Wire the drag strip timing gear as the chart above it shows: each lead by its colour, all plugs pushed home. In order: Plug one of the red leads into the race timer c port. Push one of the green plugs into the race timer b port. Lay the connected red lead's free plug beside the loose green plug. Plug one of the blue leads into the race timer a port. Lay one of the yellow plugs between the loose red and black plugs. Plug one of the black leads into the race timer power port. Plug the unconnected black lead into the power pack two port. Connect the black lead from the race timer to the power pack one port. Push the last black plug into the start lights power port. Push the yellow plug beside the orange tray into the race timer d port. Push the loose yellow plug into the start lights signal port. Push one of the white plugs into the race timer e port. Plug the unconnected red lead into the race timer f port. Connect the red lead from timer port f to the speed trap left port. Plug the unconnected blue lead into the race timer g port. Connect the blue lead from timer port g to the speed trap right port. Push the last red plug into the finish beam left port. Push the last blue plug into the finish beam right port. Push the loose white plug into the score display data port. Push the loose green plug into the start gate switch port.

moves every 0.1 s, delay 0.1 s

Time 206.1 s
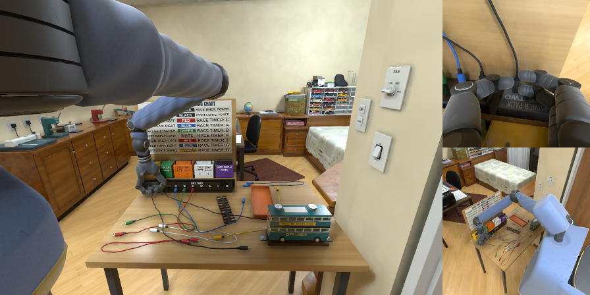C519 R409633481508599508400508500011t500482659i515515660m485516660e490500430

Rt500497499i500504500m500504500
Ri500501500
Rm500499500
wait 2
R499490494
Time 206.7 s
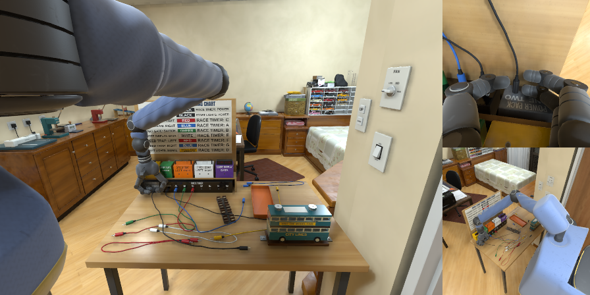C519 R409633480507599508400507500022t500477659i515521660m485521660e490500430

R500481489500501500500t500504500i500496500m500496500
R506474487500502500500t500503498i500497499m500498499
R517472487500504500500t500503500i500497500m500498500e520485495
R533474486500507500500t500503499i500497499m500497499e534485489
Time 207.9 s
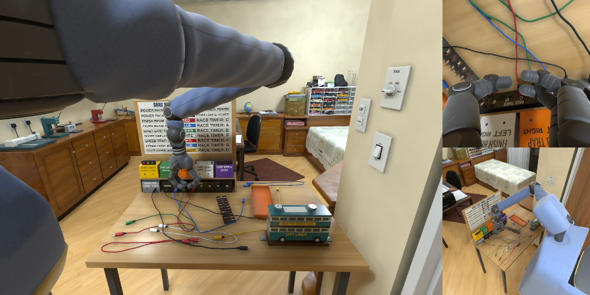C519 R458617462508599508407505536013t500481658i515517660m485517660e535490407

R562498484501513499500e543497463
R562498483501513499500e541498461
R561498484501513499500
R562498484501513500500
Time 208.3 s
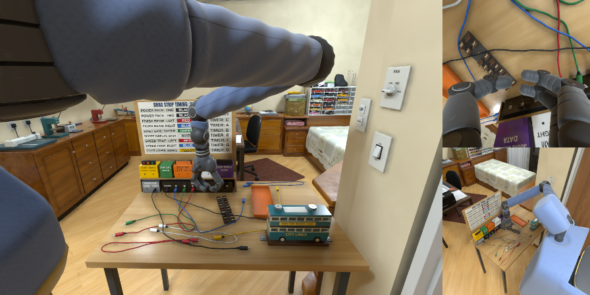C519 R485617455510599508416504554014t500481658i515518660m485517660e553489390

R561499483501513500500
R562499483502513499500e532500456
R561498484502512499500
R560497484501512499500
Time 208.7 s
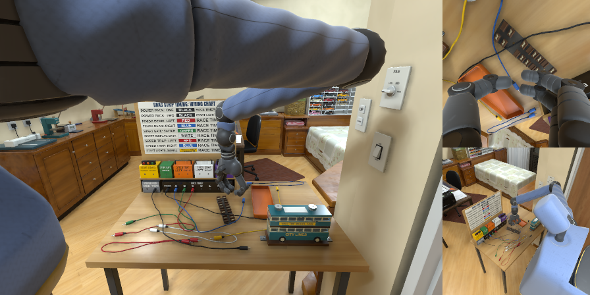C519 R512617448511599508427503569014t500481658i515518660m485517660e568490370

R561498484501513499500
R563498484502514499500e521501458
R561498484502513499500e517499461
R560498484501512499500
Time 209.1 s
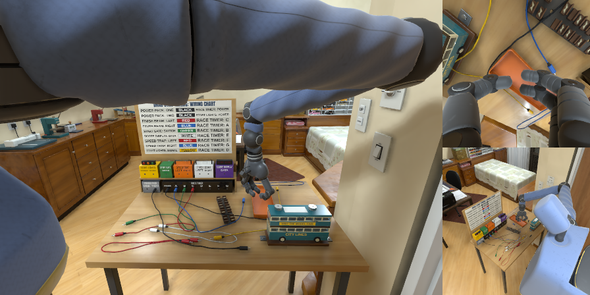C519 R538617441513599508442501581014t500481658i515518660m485517660e578490351

R559498485501512499500
R551501487501511498500
R540504489501509498500
R528509491501506499500
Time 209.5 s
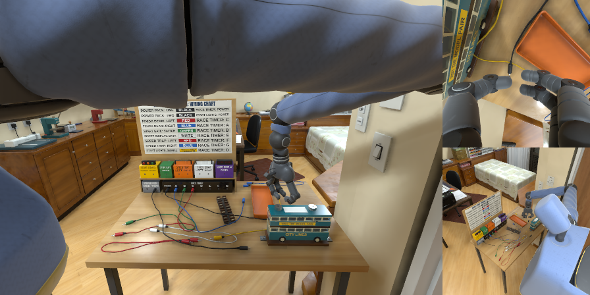C519 R562618435515599507456501590014t500481658i515518660m485517660e583491336

R518511494501504499500
R509507497
hold
hold
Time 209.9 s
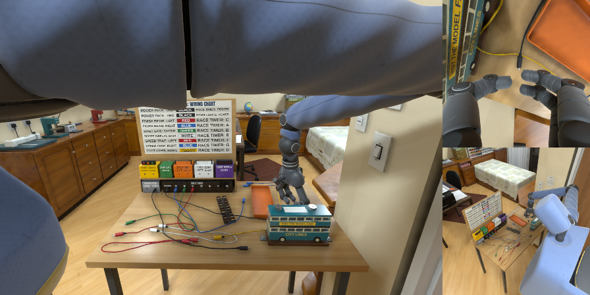C519 R569622433516598506461500592014t500481658i515518660m485517660e584492332

hold
R499498498
hold
hold
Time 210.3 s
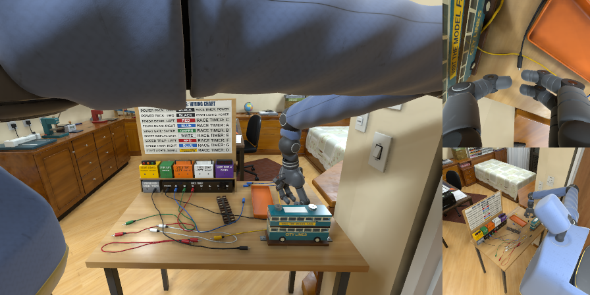C519 R569622433516598507461500592014t500481658i515518660m485517660e585492332

hold
R494505499499503502500
R490512498498506504500
R487518498498507506500
R486520497498508506500
